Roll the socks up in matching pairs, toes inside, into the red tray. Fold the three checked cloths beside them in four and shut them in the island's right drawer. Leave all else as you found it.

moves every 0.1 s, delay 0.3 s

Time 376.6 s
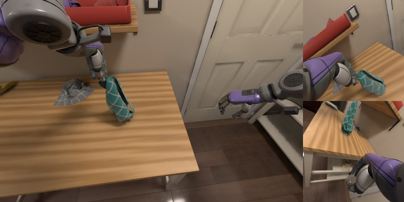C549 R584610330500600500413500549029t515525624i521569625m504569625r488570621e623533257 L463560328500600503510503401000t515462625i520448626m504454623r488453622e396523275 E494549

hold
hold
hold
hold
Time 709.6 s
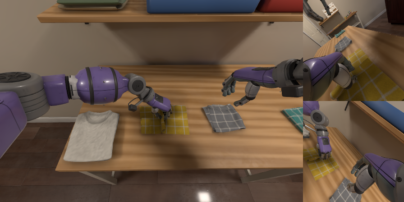C552 R567579316500600500462500593030t515524624i521569625m504569625r488570622e626528238 L512626326502600500400502506000t517456620i520441624m504442623r488442622e427554296 E500552

Lt501485494
Lm500506498
Lt501484493i500516494r500502500
Lt501483492m500507497
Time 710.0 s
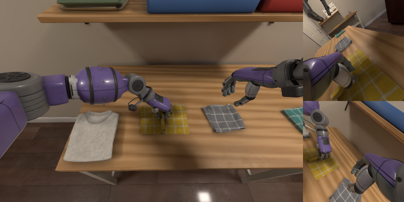C552 R567579316500600500462500593030t515524624i521569625m504569625r488570622e626528238 L512626326502600500400502506000t517456621i520441625m504443624r488446622e426554296 E500552

Li500517494
L501500499499500497500t500489495i500513495m500504498r500498500
L503498499499500493500t499503501i500502499m500497500r500491500
L503498500499500491500t498515503i500493500m500490501r500486500
L502498500500500491500t498517503i500491500m500490501
L502499500500500492500t499515502i500491500
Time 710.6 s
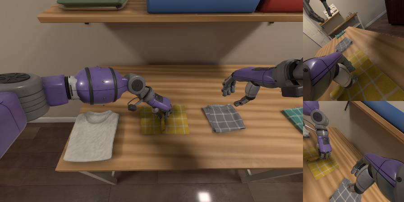C552 R567579316500600500462500593030t515524624i521569625m504569625r488570622e626528238 L512625326506600499400507506000t517457621i521442625m504443624r488444622e425555295 E500552

L503499500500500495500t500506501i500496500r500498500
L503499500i500499500
L503499500t500499500e502497502
L504500500e503495504
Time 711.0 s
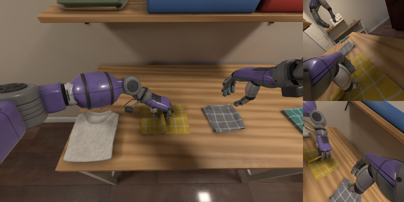C552 R567579316500600500462500593030t515524624i521569625m504569625r488570622e626528238 L514625326517599499402517506027t515474624i521432625m504433625r488433622e423560292 E500552

L504500500500500501500e504496504
L502500500500500502500e503498502
hold
L500500500
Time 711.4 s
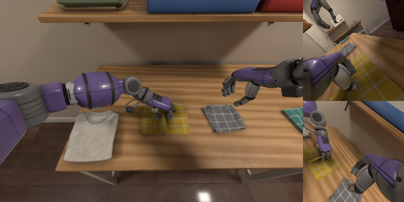C552 R567579316500600500462500593030t515524624i521569625m504569625r488570622e626527238 L515625326517599499402517506026t515474624i521433625m504433625r488433622e424558293 E500552

hold
hold
L501502500500500505500
L502503500501500509500
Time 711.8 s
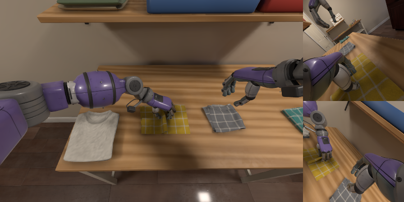C552 R567579316500600500462500593030t515524624i521569625m504569625r488570622e626528238 L515625326516599499401516506026t515474624i521433625m504433625r488433622e425558293 E500552

L503503500501500511500
L502503500500500510500
L501502500500500506500
hold
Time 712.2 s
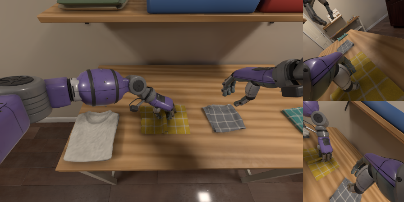C552 R567579316500600500462500593030t515524624i521569625m504569625r488570622e626527238 L515626326506600500400506506026t515474624i521433625m504433625r488433622e428555296 E500552

hold
hold
L499501500t500499500i500502500m500503500r500503500
L498501500t500496500i500504500m500505500r500505500
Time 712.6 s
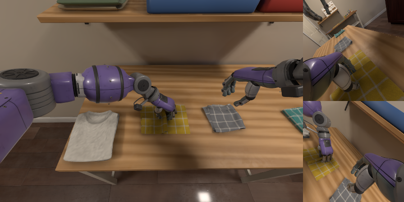C552 R567579316500600500462500593030t515524624i521569625m504569625r488570622e626527238 L516626326500600500400500506026t515473624i521433625m504433625r488433622e430553297 E500552

L497501500i500504500m500505500r500505500
L496501500t500496500i500504500m500505500r500505500
L496501500t500496500i500505500m500505500r500505500
L496501500i500505500m500506500r500505500
L496502500t500496500i500505500m500506500r500505500
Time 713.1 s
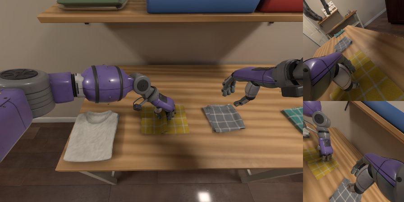C552 R567579316500600500462500593030t515524624i521569625m504569625r488570622e626527238 L515626326500600500400500506019t515470624i521436625m504437625r488438622e430553297 E500552

L497502500t500496500i500505500m500506499r500505500
L497502500t500496500i500505500m500506499r500506500
L497502501t500495500i500506500m500506500r500506500
Lt500495500i500506500m500506500r500506500
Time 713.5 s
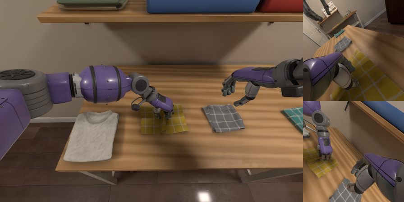C552 R567579316500600500462500593030t515524624i521569625m504569625r488570622e626528238 L514626326501600500400501506009t515467624i521442626m504443626r488444622e429553297 E500552

L499502500t500494500i500507499m500506500
Lt500496499m501502499
Lt501484495i499510496m501506497
Lt502473490i498515494m501509496
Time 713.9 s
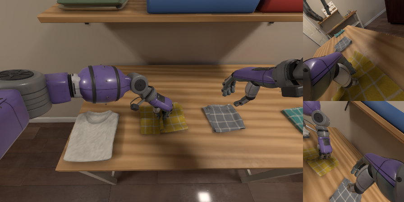C552 R567579316500600500462500593030t515524624i521569625m504569625r488570622e626528238 L513626326500600500400500506003t515465625i521447627m503448626r488451622e428553297 E500552

Lt503466485i498519491m501511494
hold
hold
hold
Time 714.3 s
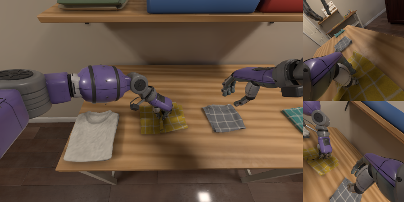C552 R567579316500600500462500593030t515524624i521569625m504569625r488570622e626528238 L513626326500600500400500506000t515463625i521449626m504449626r488453622e428553297 E500552

Li499520491
L500502500
L500498500
L500494499
L500490499
L499488500e497489502
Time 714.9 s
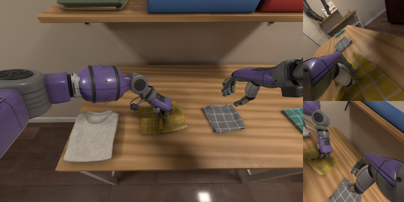C552 R567579316500600500462500593030t515524624i521569625m504569625r488570622e626527238 L512625326500600500400500506000t516462625i522448626m504449626r488453622e428553297 E500552

L499484501
L499481500
L499480500
L499481500
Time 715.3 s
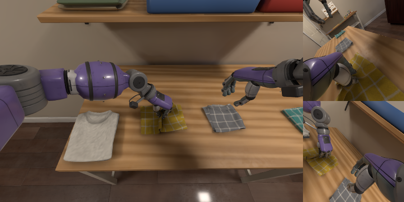C552 R567579316500600500462500593030t515524624i521569625m504569625r488570622e626527238 L512620326500600500400500506000t516462625i522448626m504450626r488453622e427549297 E500552

L500480500
L500480500
L499481500
L498481500
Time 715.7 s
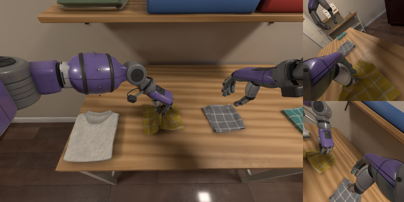C552 R567579316500600500462500593030t515524624i521569625m504569625r488570622e626528238 L512612326500600500400500506000t516462625i522448626m504450626r488453622e425545298 E500552

L498481499
L498481500e496486501
L498482499
L498481500
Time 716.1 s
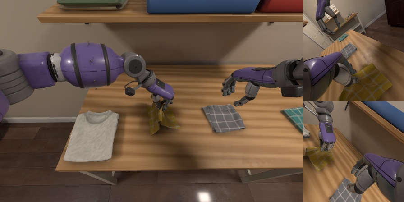C552 R567579316500600500462500593030t515524624i521569625m504569625r488570622e626528238 L511604326500600500400500506000t516462625i522448626m504450626r488453622e423541298 E500552

L498481500
L498481499
L499482499
L499480500
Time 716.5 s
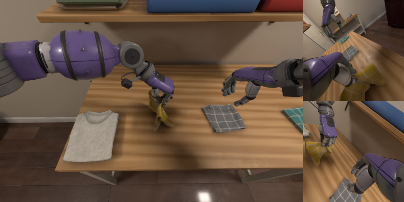C552 R567579316500600500462500593030t515524624i521569625m504569625r488570622e626527238 L510596325500600500400500506000t516462625i522448626m504450626r488453622e421535297 E500552

L498481499
L498483499
L499489500
hold
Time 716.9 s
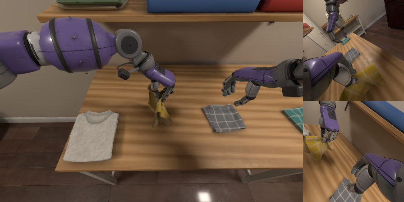C552 R567579316500600500462500593030t515524624i521569625m504569625r488570622e626527238 L510588325500600500400500506000t516462625i522448626m504450626r488453622e420532297 E500552

L500500500
hold
hold
hold
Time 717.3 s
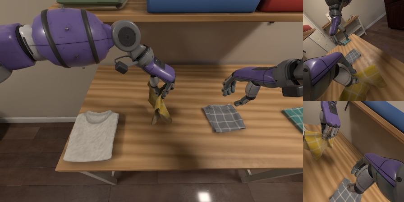C552 R567579316500600500462500593030t515524624i521569625m504569625r488570622e626527238 L510585325500600500400500506000t516462625i522448626m504450626r488453622e419531297 E500552

hold
hold
hold
hold
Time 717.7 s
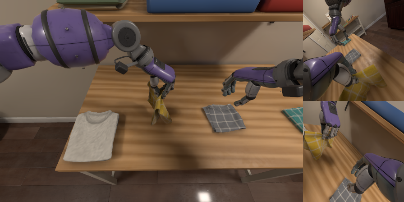C552 R567579316500600500462500593030t515524624i521569625m504569625r488570622e626527238 L509585325500600500400500506000t516462625i522448626m504450626r488453622e419531297 E500552

hold
hold
hold
hold
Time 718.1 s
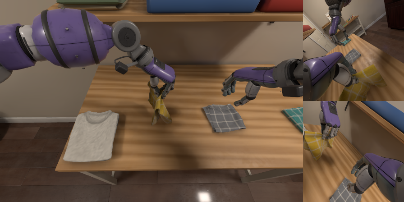C552 R567579316500600500462500593030t515524624i521569625m504569625r488570622e626527238 L509585325500600500400500506000t516462625i522448626m504450626r488453622e419531297 E500552

hold
R503500500 L494502499500499500500
R505501501500499500500 L487503498e488498494
R506502501500498500500 L484504498500499500500
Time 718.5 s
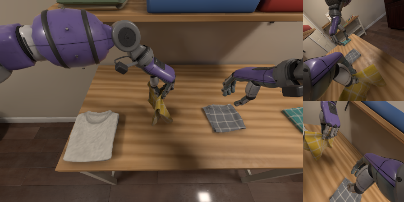C552 R567579316500600500462500593030t515524624i521569625m504569625r488570622e626527238 L509585325500600500400500506000t516462625i522448626m504450626r488453622e419531297 E500552

R507502501500498500500 L484504498500499500500
R507502501500498500500 L484506497500499500500
R507501501500498500500 L483505497500499500500
R507501500500498500500 L484505497500498500500
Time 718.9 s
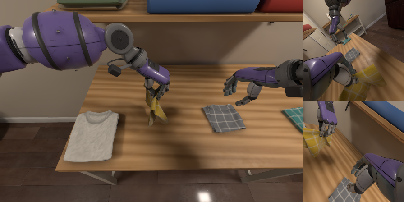C552 R569580316500600500460500592030t515524624i521569625m504569625r488570622e626528236 L504587324500600500400500504000t516462625i522448626m504450626r488453622e415531295 E500552

R507501501500498500500 L484504497
R507502501 L484505497500499501500
R507502501500498500500 L484504498
R507502501 L484505498499499500500
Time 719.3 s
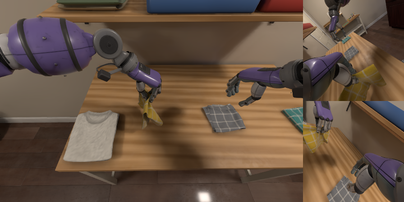C552 R572580317500600500458500591030t515524624i521569625m504569625r488570622e627529235 L497589323501600500400501502000t516462625i522448626m504450626r488453622e409532291 E500552

R507501501500498500500 L485504498e488499491
R508502501500498500500 L485505497500499500500
R509502501500497500500 L487504496
R510502501500497500500 L488505496
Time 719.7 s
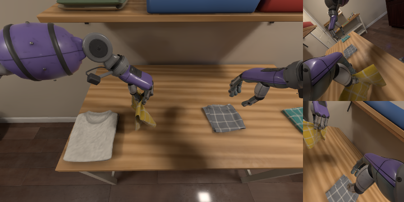C552 R575581317500600500456500590030t515524624i521569625m504569625r488570622e627529233 L490591322500600499400500501000t516462625i522448626m504450626r488453622e404533287 E500552

R510502501500497500500 L488504497
R510503501500498500500 L487504497
R510503501500498500500 L487504497
R510502501500497500500 L488505496
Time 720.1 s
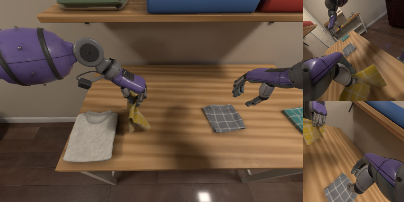C552 R579582318500600500452500588030t515524624i521569625m504569625r488570622e627530232 L485593320500600500400500500000t516462625i522448626m504450626r488453622e400533284 E500552

R511502502500497500500 L489504496
R512503502500497500500 L496504498
R513503501500497500500 L503504499
R514503501500496500500 L508504499
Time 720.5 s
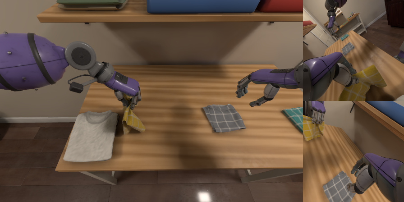C552 R583583318500600500448500586030t515524624i521569625m504569625r488570622e627530231 L480594319500600500400500500000t516462625i522448626m504450626r488453622e396534280 E500552

R514503501500496500500 L508503499
R514503502500497500500 L508503499
R513503502500497500500 L508503499
R513504502500496500500 L511504500500500502500
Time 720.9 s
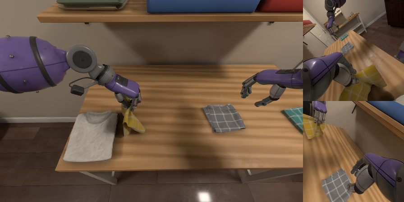C552 R589584319500600500444500583030t515524624i521569625m504569625r488570622e627531230 L482596318500600500400500500000t516462625i522448626m504450626r488453622e397535281 E500552

R513504501500496500500 L513505500500500503500e512496511
R514503502500496500500 L514505500500500504500
R514503502500497500500 L514505500500500504500
R514504502500497499500 L515506500500500504500
